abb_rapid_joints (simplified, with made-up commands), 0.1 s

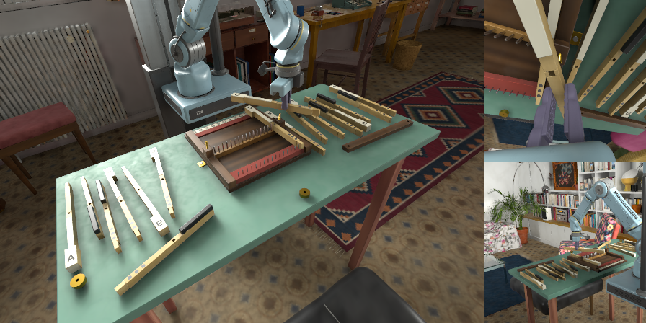R joints -22 33 -14 106 -1 49 -38, 544 109 123, 1 1 -100, -46 89 0, 11. Torso joints 518. Base. Camera 1089 -361 479, -68 37 -63, 53 85 -8
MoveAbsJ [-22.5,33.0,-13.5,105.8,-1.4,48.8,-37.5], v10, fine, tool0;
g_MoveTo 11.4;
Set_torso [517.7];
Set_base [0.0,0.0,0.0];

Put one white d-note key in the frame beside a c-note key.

MoveAbsJ [-21.8,34.6,-17.5,105.9,2.4,48.1,-28.1], v200, fine, tool0;
g_MoveTo 0.0;
Set_base [0.0,-0.1,0.0];
